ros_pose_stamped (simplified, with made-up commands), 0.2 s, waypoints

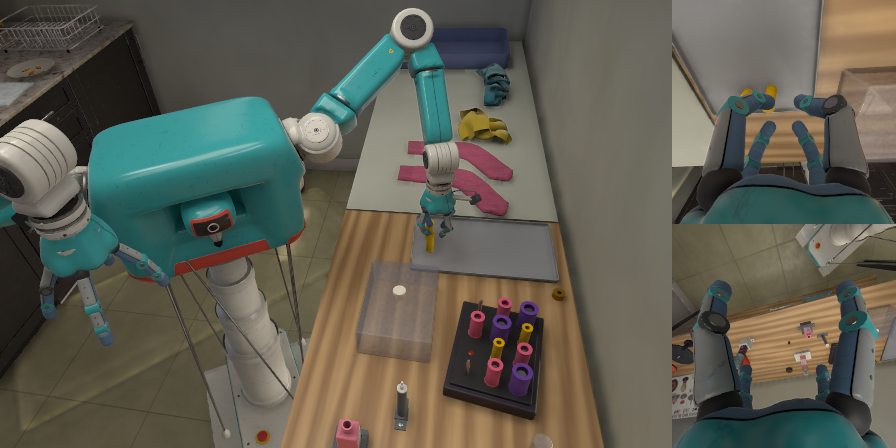R 467 -136 485, 0 0 -100, 0 100 0, 126, tips 0 -73 123, 72 0 123, 0 72 123, -72 0 123. L 154 527 108, -1 0 -100, 98 18 -1, 33, tips 0 24 123, 23 0 123, 0 -23 123, -23 0 123. Base. Camera 989 54 969, -73 19 -66, 31 95 -8
right_pose: {position: {x: 0.4671, y: -0.1356, z: 0.4854}, orientation: {x: 0.001, y: -1.000, z: 0.001, w: 0.000}}
right_gripper: {position: 0.1261}
right_thumb: {thumb_x: 0.0000, thumb_y: -0.0726, thumb_z: 0.1232}
right_index: {index_x: 0.0724, index_y: 0.0000, index_z: 0.1233}
right_middle: {middle_x: 0.0000, middle_y: 0.0724, middle_z: 0.1233}
right_ring: {ring_x: -0.0724, ring_y: 0.0000, ring_z: 0.1233}
left_pose: {position: {x: 0.1541, y: 0.5267, z: 0.1082}, orientation: {x: -0.638, y: -0.770, z: 0.002, w: 0.004}}
left_gripper: {position: 0.0332}
left_thumb: {thumb_x: 0.0000, thumb_y: 0.0236, thumb_z: 0.1232}
left_index: {index_x: 0.0228, index_y: 0.0000, index_z: 0.1231}
left_middle: {middle_x: 0.0000, middle_y: -0.0230, middle_z: 0.1231}
left_ring: {ring_x: -0.0227, ring_y: 0.0000, ring_z: 0.1232}
base: {forward: 0.0000, left: 0.0000, turn_left: 0.000}

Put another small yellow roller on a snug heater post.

right_pose: {position: {x: 0.4676, y: -0.1355, z: 0.4853}, orientation: {x: 0.000, y: -1.000, z: 0.000, w: 0.000}}
left_pose: {position: {x: 0.1276, y: 0.5273, z: 0.0952}, orientation: {x: -0.636, y: -0.771, z: 0.002, w: 0.004}}
left_gripper: {position: 0.0338}
left_thumb: {thumb_x: 0.0000, thumb_y: 0.0234, thumb_z: 0.1235}
left_index: {index_x: 0.0233, index_y: 0.0000, index_z: 0.1233}
left_middle: {middle_x: 0.0000, middle_y: -0.0233, middle_z: 0.1234}
left_ring: {ring_x: -0.0232, ring_y: 0.0000, ring_z: 0.1233}
base: {forward: -0.0001, left: 0.0000, turn_left: 0.000}
